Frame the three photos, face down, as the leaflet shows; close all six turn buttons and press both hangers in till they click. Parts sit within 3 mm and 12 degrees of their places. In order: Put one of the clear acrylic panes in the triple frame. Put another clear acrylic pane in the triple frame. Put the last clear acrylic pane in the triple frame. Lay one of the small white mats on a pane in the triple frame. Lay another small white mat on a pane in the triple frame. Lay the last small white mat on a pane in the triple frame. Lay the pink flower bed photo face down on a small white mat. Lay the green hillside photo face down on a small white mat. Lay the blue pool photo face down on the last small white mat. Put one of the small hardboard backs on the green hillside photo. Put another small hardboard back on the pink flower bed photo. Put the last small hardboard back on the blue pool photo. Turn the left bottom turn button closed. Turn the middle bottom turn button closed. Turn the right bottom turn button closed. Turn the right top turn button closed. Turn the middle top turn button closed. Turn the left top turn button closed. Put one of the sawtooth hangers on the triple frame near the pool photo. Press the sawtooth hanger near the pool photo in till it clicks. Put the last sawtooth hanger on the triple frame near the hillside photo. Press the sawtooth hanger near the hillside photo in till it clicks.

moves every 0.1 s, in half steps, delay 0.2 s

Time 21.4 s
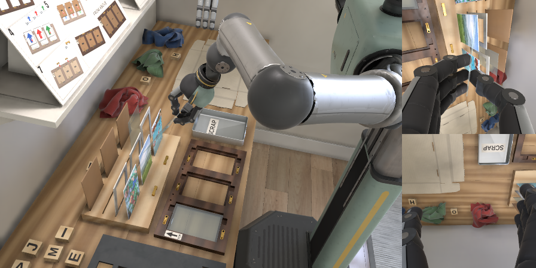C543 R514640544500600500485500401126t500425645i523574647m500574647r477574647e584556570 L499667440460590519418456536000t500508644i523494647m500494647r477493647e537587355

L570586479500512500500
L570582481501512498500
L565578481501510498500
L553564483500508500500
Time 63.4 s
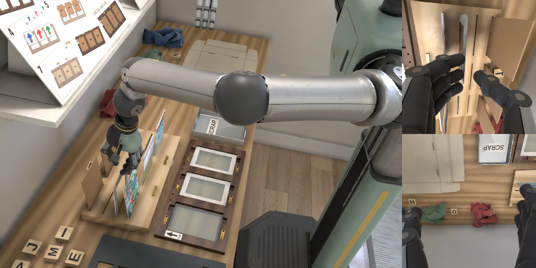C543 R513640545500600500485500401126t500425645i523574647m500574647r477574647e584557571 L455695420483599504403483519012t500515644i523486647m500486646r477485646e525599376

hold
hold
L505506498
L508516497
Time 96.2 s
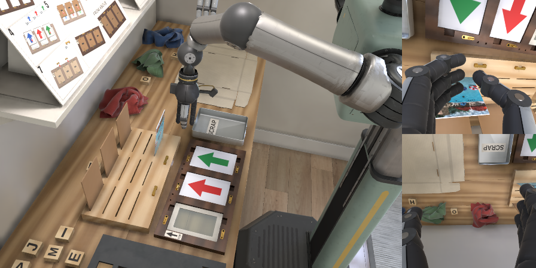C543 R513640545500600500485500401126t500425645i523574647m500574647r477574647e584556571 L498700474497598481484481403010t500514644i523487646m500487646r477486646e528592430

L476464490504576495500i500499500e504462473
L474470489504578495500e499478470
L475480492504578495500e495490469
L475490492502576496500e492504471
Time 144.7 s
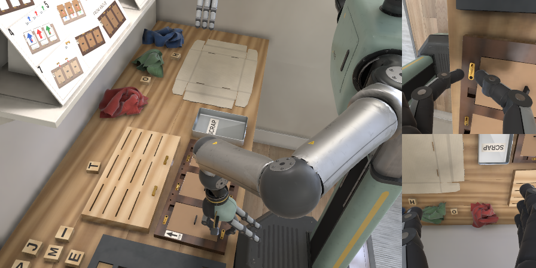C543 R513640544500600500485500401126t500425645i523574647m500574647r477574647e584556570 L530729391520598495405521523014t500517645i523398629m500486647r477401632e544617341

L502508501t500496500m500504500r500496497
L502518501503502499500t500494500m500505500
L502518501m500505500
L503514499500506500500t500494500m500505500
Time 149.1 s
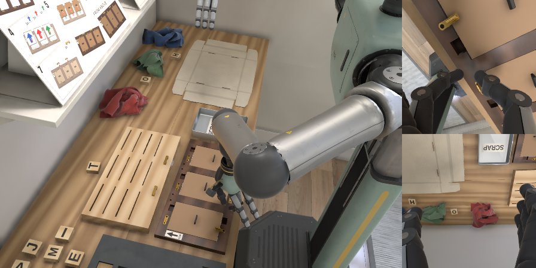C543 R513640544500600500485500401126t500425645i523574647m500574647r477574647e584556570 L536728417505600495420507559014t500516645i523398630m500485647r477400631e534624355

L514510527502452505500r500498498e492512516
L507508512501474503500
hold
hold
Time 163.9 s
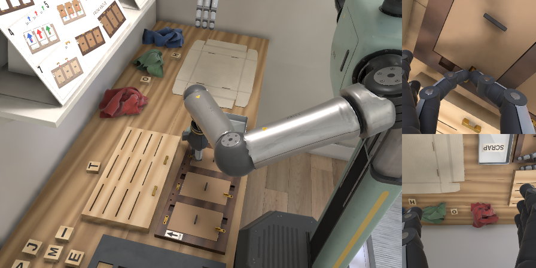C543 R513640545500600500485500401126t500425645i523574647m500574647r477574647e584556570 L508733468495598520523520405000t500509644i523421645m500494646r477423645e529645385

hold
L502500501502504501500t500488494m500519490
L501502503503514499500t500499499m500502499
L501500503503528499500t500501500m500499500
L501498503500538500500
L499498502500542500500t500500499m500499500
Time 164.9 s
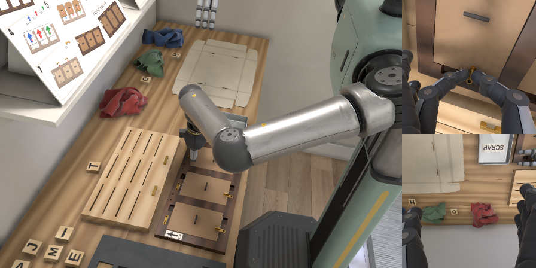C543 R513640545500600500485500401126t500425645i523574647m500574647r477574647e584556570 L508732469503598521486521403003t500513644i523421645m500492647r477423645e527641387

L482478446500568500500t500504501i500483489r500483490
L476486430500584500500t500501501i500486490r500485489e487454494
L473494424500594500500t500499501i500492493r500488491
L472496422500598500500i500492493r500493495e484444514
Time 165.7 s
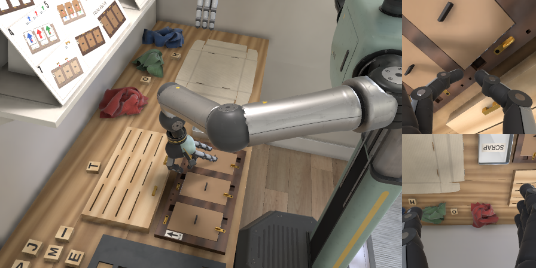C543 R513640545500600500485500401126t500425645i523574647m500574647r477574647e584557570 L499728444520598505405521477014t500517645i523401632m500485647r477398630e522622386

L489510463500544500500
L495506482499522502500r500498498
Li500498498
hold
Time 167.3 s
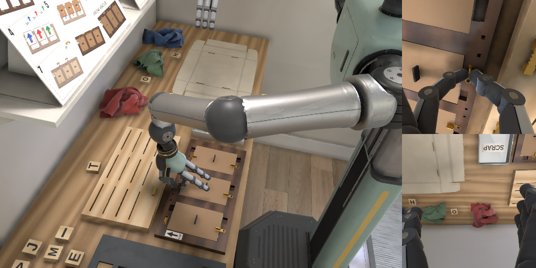C543 R514640545500600500485500401126t500425645i523574647m500574647r477574647e584556570 L495733434521598499402521507000t500509645i523399630m500492647r477400632e523624386

L520504496499414497500t500490497i500503502m500514494r500502501
L521506497499412497500t500489496i500505504m500516493r500502501e523524444
L521506499501410498500t500488495m500517491r500505504e522524446
L521506503501410498500t500488495i500506504m500519491r500506504
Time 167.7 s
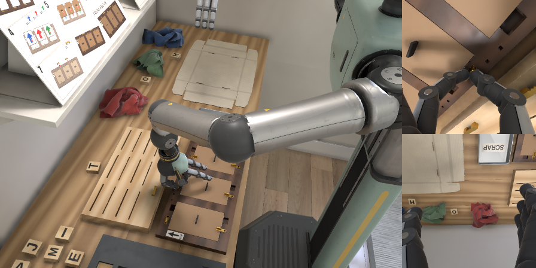C543 R513640545500600500485500401126t500425645i523574647m500574647r477574647e584556570 L497733434518598511414521454000t500510645i523402633m500493647r477403634e526628374

L519506507501410498500t500487494m500520489r500506504
L518506509501414498500t500486494i500503502m500521489
L513504509501436498500i500504503m500522488r500504502
L509504509501458498500t500485493i500504503m500523487r500503502
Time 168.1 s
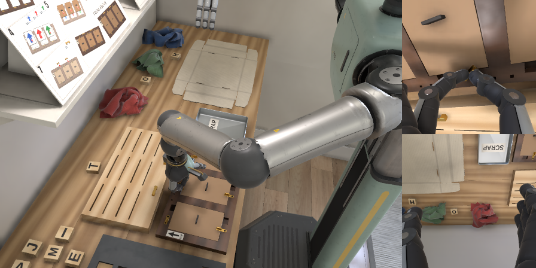C543 R514640544500600500485500401126t500425645i523574647m500574647r477574647e584556570 L499733434508598520460521411000t500509645i523409638m500493647r477409638e532633363

L507504508501468498500t500484492m500525486r500504502
L507504508500470500500
L506504510500470500500t500483492m500526485r500503502
L506504510500468500500t500482491i500501500m500527484r500502502
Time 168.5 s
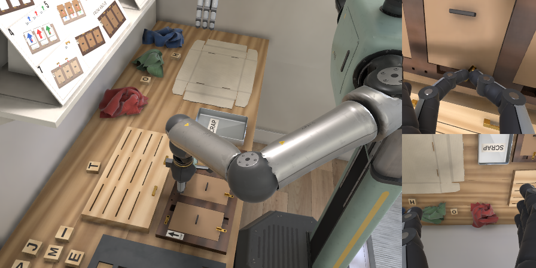C543 R513640544500600500485500401126t500425645i523574647m500574647r477574647e584556570 L500733435502598521489522403000t500509644i523412640m500493647r477413640e534636361

L506504510501458498500t500481491i500501501m500528483r500503502
L505502512501452498500t500480490i500502501m500529483e504510500
L505502509502466501500i500503502m500530482r500503501e502506501
Lt500479489i500501500m500531481r500503501
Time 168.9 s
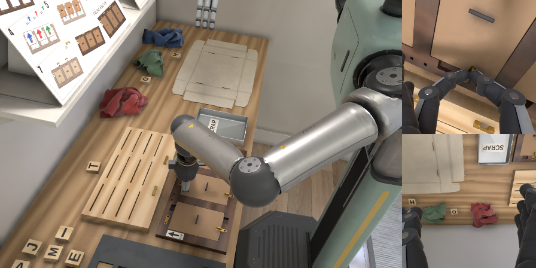C543 R513640544500600500485500401126t500425645i523574647m500574647r477574647e584556570 L501733436497598521515521404000t500509644i523413641m500493647r477416642e536638360

Li500502501m500532480r500503501
Lt500478488i500502501m500533479
L502498501500500500500i500504502r500502501
hold
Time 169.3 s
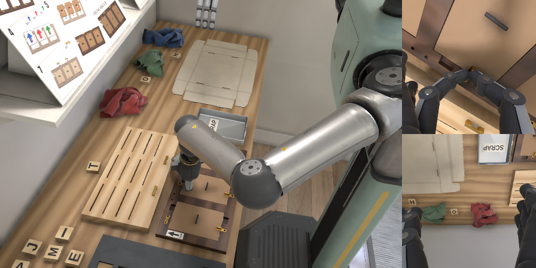C543 R513640544500600500485500401126t500425645i523574647m500574647r477574647e584556570 L501733437495598521524522405000t500509644i523417643m500493647r477420644e536638359

hold
Li500503501r500501501
L503498499500500500500
hold
Li500502501
hold
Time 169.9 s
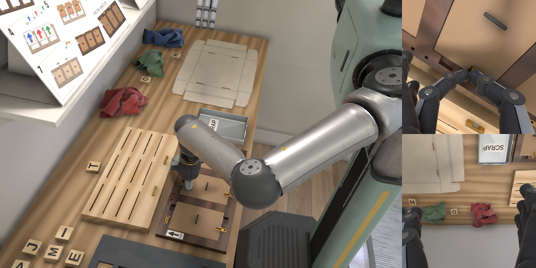C543 R513640545500600500485500401126t500425645i523574647m500574647r477574647e584556570 L501733436495598521523522405000t500508644i523421645m500493647r477422645e536637359

Lt500479489m500532480r500501500
L502500501500502500500t500490495i500500499m500517492
L503502504500510500500t500501500i500499499m500501500r500499500
L502502505500522500500m500499500r500499500
L503502504500534500500
L501500503500542500500t500500499m500499500
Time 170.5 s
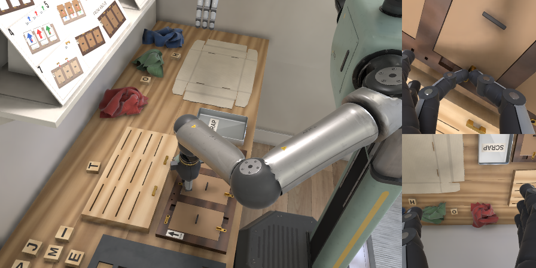C543 R513640544500600500485500401126t500425645i523574647m500574647r477574647e584556570 L501733437496598521518522404000t500510645i523422645m500493647r477422645e535637360

L501500503500544500500t500501500m500498500
L500492500500542500500t500505500i500497499m500494500r500497499
L498480495500538500500t500508500i500489494r500487493
L494474477500546500500t500508500i500482490r500486492
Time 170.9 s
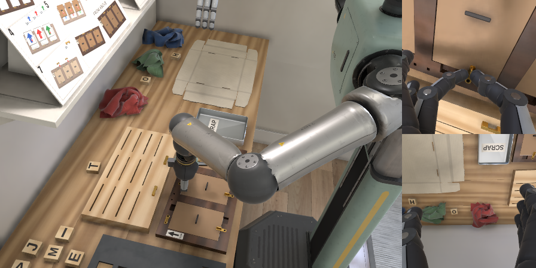C543 R513640544500600500485500401126t500425645i523574647m500574647r477574647e584556570 L501733437503598521489521403003t500511644i523422644m500491647r477421645e533635362

L486476455500560500500t500503501i500484490m500497500r500488492
L479484438500576500500i500486490r500490493e488464507
L475490428500592500500t500499500i500492493r500490492e482460518
L473496422500600500500t500499500i500494495r500491493e481464526
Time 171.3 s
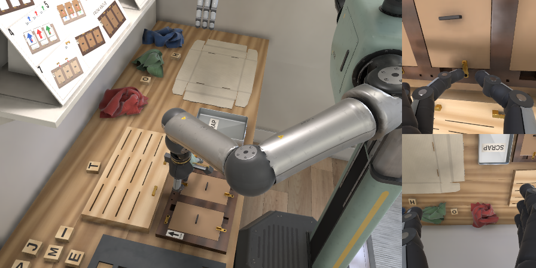C543 R514640545500600500485500401126t500425645i523574647m500574647r477574647e584556570 L499728431511598519452521415015t500518645i523405635m500486647r477408637e531629362

L472496422499602502500e481466529
L473498422499600502500r500496496
L476500426499598502500r500498498
L481504439500580500500
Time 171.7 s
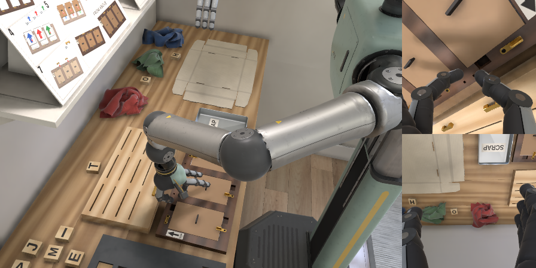C543 R513640545500600500485500401126t500425645i523574647m500574647r477574647e584556570 L493728414519598507407521470014t500517645i523398629m500485647r477399631e528621367

L488508456500556500500r500497497
L494508477500532500500
L499504493
L501498498499502502500
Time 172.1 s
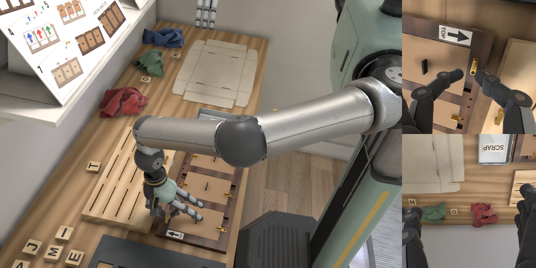C543 R513640545500600500485500401126t500425645i523574647m500574647r477574647e584556570 L489729402520598496404521520014t500517645i523398629m500485647r477400631e527619370

hold
Lm500501500r500498498
L502506501t500496500m500505500
L502514501t500495500m500506500
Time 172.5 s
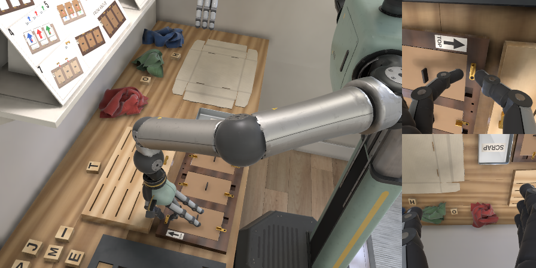C543 R513640545500600500485500401126t500425645i523574647m500574647r477574647e584556570 L489729401520598496405520522014t500517645i523398629m500485647r477399631e527619370

L504518502500498500500t500495500m500506500
L502516501500496500500t500495500m500506500
L503510499500492500500t500495500m500506500
L505504498500488500500t500496500
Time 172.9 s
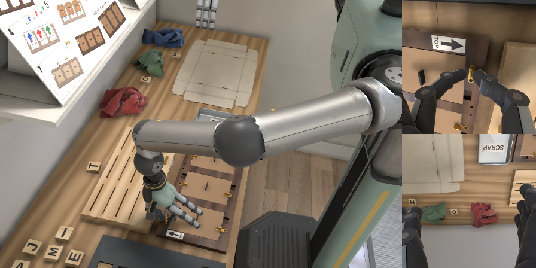C543 R513640545500600500485500401126t500425645i523574647m500574647r477574647e584556570 L489732401520598496404520521005t500513645i523398629m500490647r477400632e526621371

L505504498500478500500t500501500m500503499
L508504497500468500500t500492496i500503502m500516491r500499499
L511504496500448500500t500484492i500506505m500528483r500502501
L513504495500428500500t500479488i500506505m500534477r500505504
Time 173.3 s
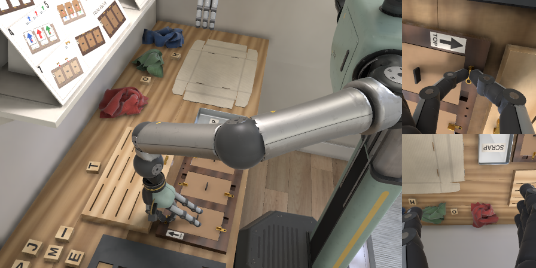C543 R514640545500600500485500401126t500425645i523574647m500574647r477574647e584556570 L488733402520598498403520512000t500509645i523398629m500492648r477400632e527622370

L517502497501416498500i500506505m500532479r500506505
L519502498501414498500i500506505r500505503e524516456
L517502502501412498500t500480489i500507505r500503502
L516502503501412498500i500507504r500502502
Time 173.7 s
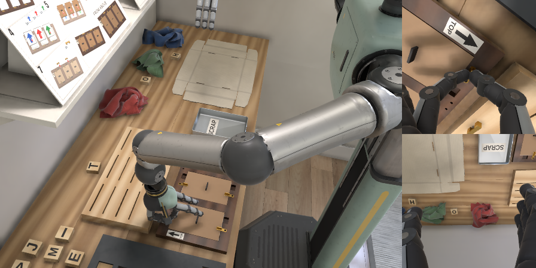C543 R513640545500600500485500401126t500425645i523574647m500574647r477574647e584556570 L490733401518598507408520466000t500509644i523404634m500494647r477407637e531625362

L517500506500412500500i500507504r500506503
L516500508500410500500i500507504m500533478r500504503
L514502512501410498500i500507504r500501501
L512500512503412499500i500507504
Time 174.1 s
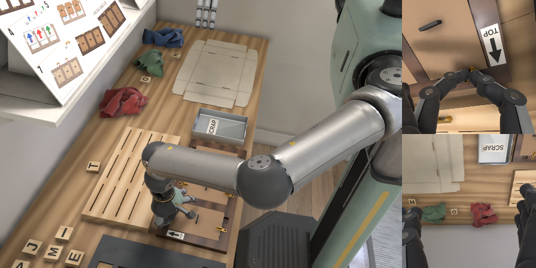C543 R513640544500600500485500401126t500425645i523574647m500574647r477574647e584556570 L492733402509598518454520414000t500508643i523412640m500494647r477413641e540629349

L510500512502430501500i500507503e518510482
L507500508500458500500
L504500506500476500500
L505500504500480500500
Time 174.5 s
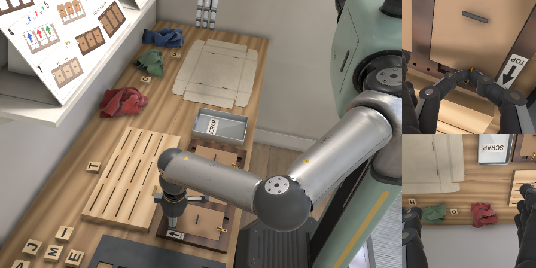C543 R513640544500600500485500401126t500425645i523574647m500574647r477574647e584556570 L494733404498598521507521402000t500508643i523420644m500494647r477413641e545631344

L505500504500482500500
L504500506500482500500
L504500506500486500500
hold
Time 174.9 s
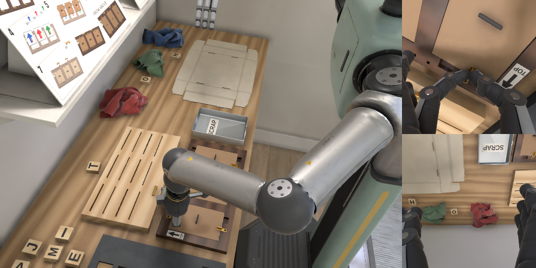C543 R513640544500600500485500401126t500425645i523574647m500574647r477574647e584556570 L494733404495598520521521404000t500509644i523422645m500494647r477413641e546632343

hold
L502498501
hold
hold
hold
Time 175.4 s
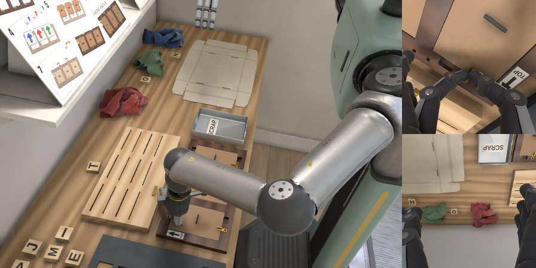C543 R513640544500600500485500401126t500425645i523574647m500574647r477574647e584556570 L494733405494598520525521405000t500509644i523422645m500494647r477413641e546632342

L502498501500500500500
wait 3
L503498504500508500500t500482491m500530481r500499499
L502500505500518500500t500492496m500515493r500499500
L502500505500530500500t500501500m500500501
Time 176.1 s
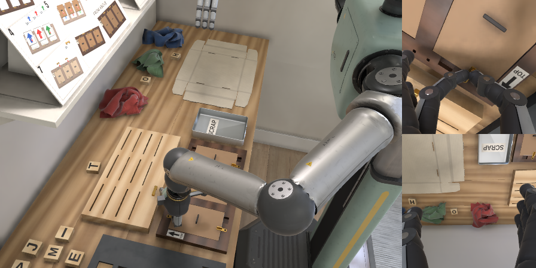C543 R513640544500600500485500401126t500425645i523574647m500574647r477574647e584556570 L494733404495598520524521405000t500509644i523422645m500494647r477413641e546632343

L503498504500540500500m500499500r500499499
L503496504500546500500m500499500
L501494503500544500500t500500499m500499500r500501501
L498480508500534500500t500501500i500498499m500497500r500499499
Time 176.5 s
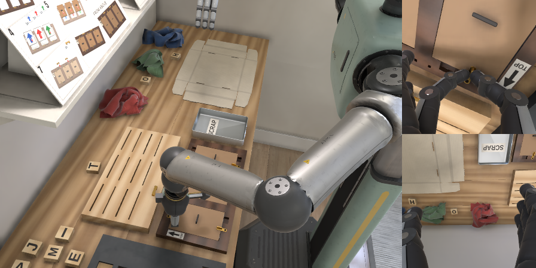C543 R513640544500600500485500401126t500425645i523574647m500574647r477574647e584556570 L494733405500598521500521402001t500511644i523422645m500493647r477413641e544631345

L493464514497522501500t500505500i500494497m500493500r500497498
L488462521495510502500t500507500i500485492m500493499r500493495
L487470522493502501500t500505501i500485491r500490493
L490482515t500502501i500483489m500497500
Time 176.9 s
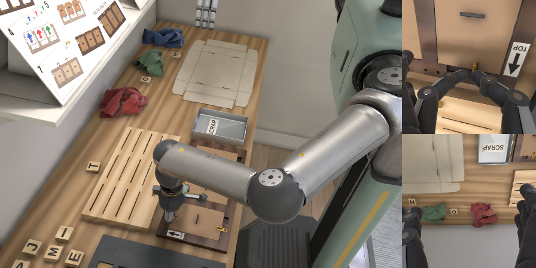C543 R513640544500600500485500401126t500425645i523574647m500574647r477574647e584556570 L493728407504598519478520404007t500514644i523419643m500489647r477414642e540628348

Li500488491r500490492
Li500491494r500493494
Lr500493494
Li500498498r500496497
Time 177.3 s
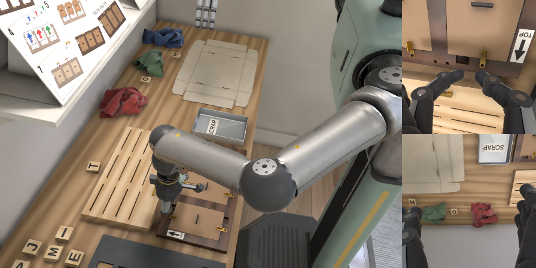C543 R513640545500600500485500401126t500425645i523574647m500574647r477574647e584556570 L491725410504599517478517404014t500517645i523401632m500485647r477403634e538628350

L502498501t500508503m500491503
Lt500524505m500472505
Lt500547504i500499499m500453503r500498498
Lt500549499m500450497
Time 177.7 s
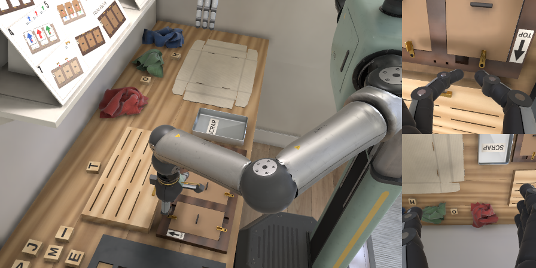C543 R513640544500600500485500401126t500425645i523574647m500574647r477574647e584556570 L491725409504599517478517404020t500519646i523399630m500482648r477399631e538628350

Lt500541495m500464495
Lm500481495
Lt500513495
hold
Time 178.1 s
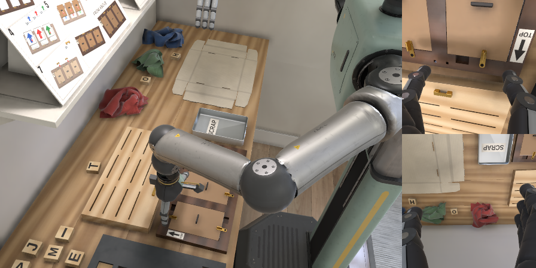C543 R513640544500600500485500401126t500425645i523574647m500574647r477574647e584556570 L491725409504599517478517404119t500567648i523398629m500431648r477398629e538628350

L502498501t500501499m500500499
L500498504t500496500m500504500
L496498509497500501500t500493500m500508500
L492498512t500490500m500510500
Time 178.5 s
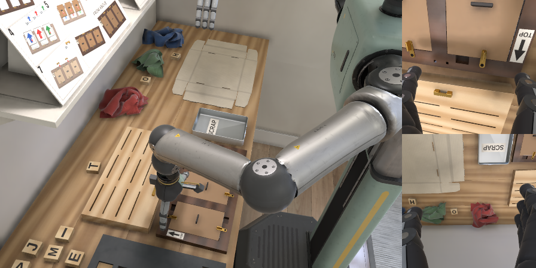C543 R513640544500600500485500401126t500425645i523574647m500574647r477574647e584556570 L491725410504599517478517404126t500574645i523398629m500427647r477398629e538628351

L493500514497498501500t500489500m500511500
L493502514497498501500t500491500m500511500
L494500513497500501500t500493500m500511500
L494500513497500501500t500494499m500511499
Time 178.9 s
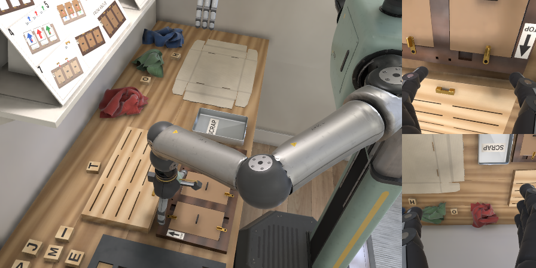C543 R513640544500600500485500401126t500425645i523574647m500574647r477574647e584556570 L489725412503599515479515403106t500563646i523398629m500439647r477398629e536628354

L494500513496500500500t500494499m500511499
L494500513t500493499m500511496
L493500514496498503500t500493500m500511493
L494502513t500492500m500511489
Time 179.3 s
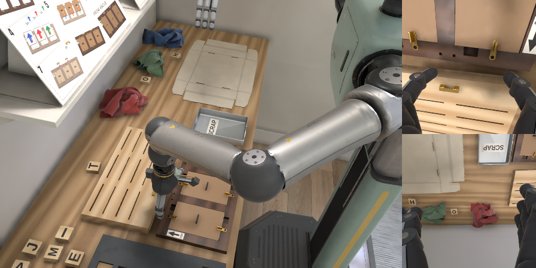C543 R513640544500600500485500401126t500425645i523574647m500574647r477574647e584556570 L487726415503599512479513403086t500556645i523398629m500452646r477398629e533628358

L492500512497500501500t500491498m500511487
L494500513497500501500t500491496m500505493
L494500513497500501500t500491492m500504495
L494500513497500501500t500491490m500503498
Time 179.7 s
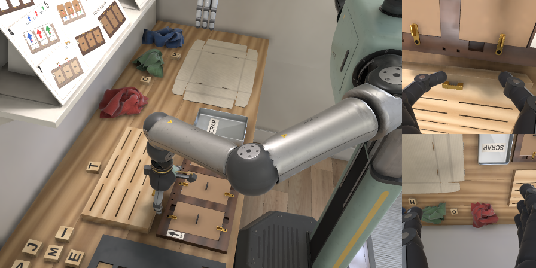C543 R513640544500600500485500401126t500425645i523574647m500574647r477574647e584556570 L485726418502599510479511403063t500548644i523398629m500467634r477398629e532629362

L492500512497500501500t500490487
L494500513496500500500t500490491m500499500
L494500513t500495500i500501502m500506498r500502501e486494529
L494500513497498501500t500504503i500499500m500501500r500499500
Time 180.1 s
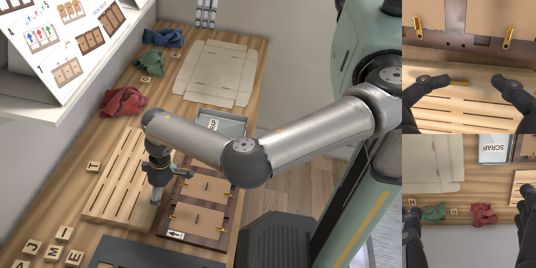C543 R513640545500600500485500401126t500425645i523574647m500574647r477574647e584556570 L483727420502600508479508403047t500535633i523398629m500470631r477398629e530629366

L492500512496498503500t500502499
L492500512t500499496
L493500514497500501500t500498498i500501501m500501499
L494500513t500494499i500502502m500510496r500503503
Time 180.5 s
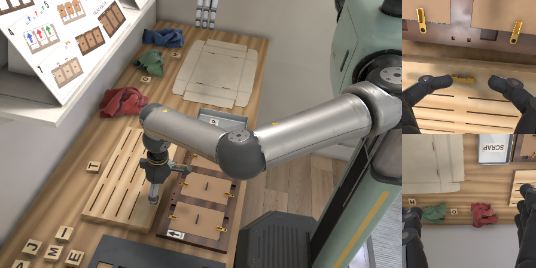C543 R513640545500600500485500401126t500425645i523574647m500574647r477574647e584556570 L481727423501600506480506402045t500534632i523397629m500472631r477398629e528628371

L494500513497500501500t500500499i500500499m500499500r500500501
L495502511497500501500t500501500m500499501
L495504511497498501500t500500499m500494502
L496510507
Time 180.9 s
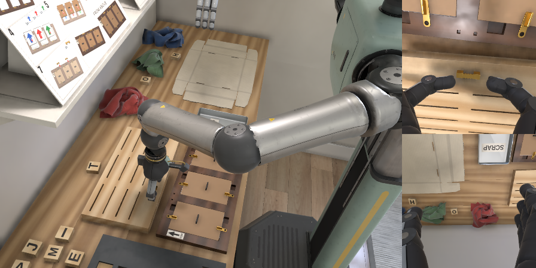C543 R513640545500600500485500401126t500425645i523574647m500574647r477574647e584556570 L479728426501600504480504402036t500531630i523399630m500477629r477398630e527628374

L499516502i500498498r500498498
L502516501r500498498
L503510499i500498498
L503504499i500495496
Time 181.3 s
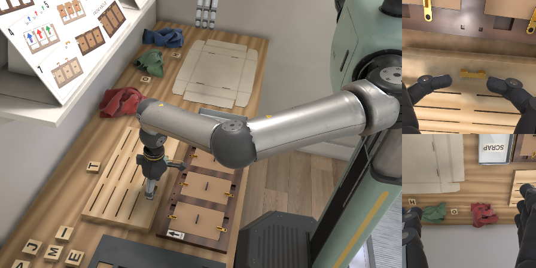C543 R513640545500600500485500401126t500425645i523574647m500574647r477574647e584556570 L478731427501600503481503402042t500531629i523402633m500471630r477399631e526630378

hold
hold
L501502498499502502500
L499504497i500498498
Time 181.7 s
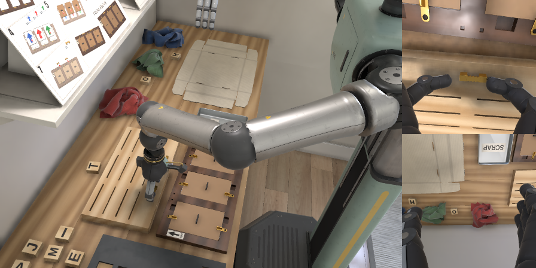C543 R513640545500600500485500401126t500425645i523574647m500574647r477574647e584556570 L478732427501600503481503402042t500531629i523401632m500471630r477399631e526631378

L499502497
hold
Li500498498
L503498499i500497497
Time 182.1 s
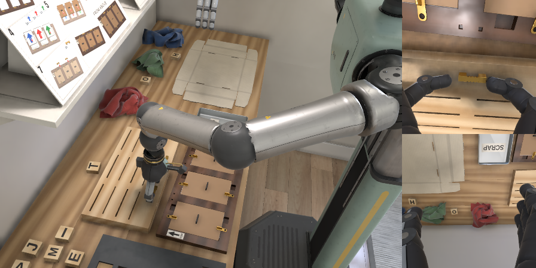C543 R513640545500600500485500401126t500425645i523574647m500574647r477574647e584556570 L478733427500600502480502402042t500531629i523399631m500471630r477399631e526631378

Lt500497500i500498498m500502500r500498498
Lt500494500m500505500
hold
Lm500505500
Lt500502500m500505500
Lm500505500
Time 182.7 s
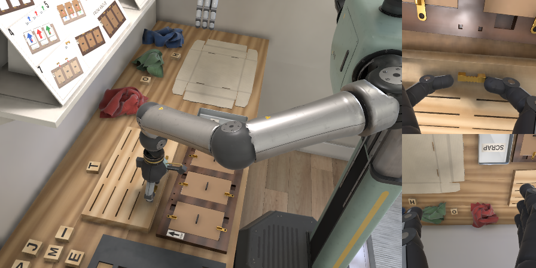C543 R513640545500600500485500401126t500425645i523574647m500574647r477574647e584556570 L478733427500600502480502402034t500527629i523400632m500475630r477400631e526631378

Lm500505500
Lm500505500
Lm500505500
Lm500505500
